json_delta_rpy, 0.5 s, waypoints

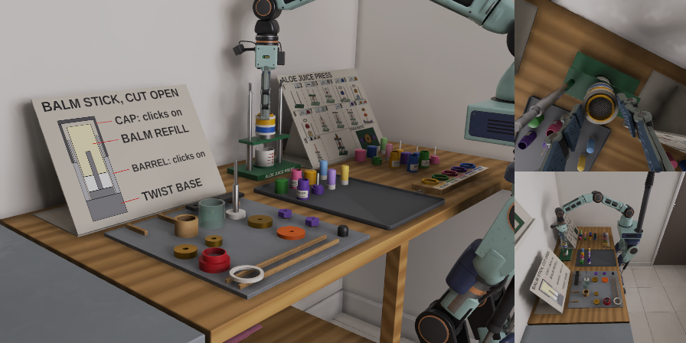R 658 213 180, 0 0 -100, 65 -76 0, 56. Base. Camera -427 1441 441, 65 -72 -26, -74 -67 1

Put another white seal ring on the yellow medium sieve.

{"arm": {"position": {"x": 0.0, "y": 0.0, "z": -1.0}, "rotation": {"roll": 0.0, "pitch": 0.1, "yaw": 0.0}, "grip": 0.52}}
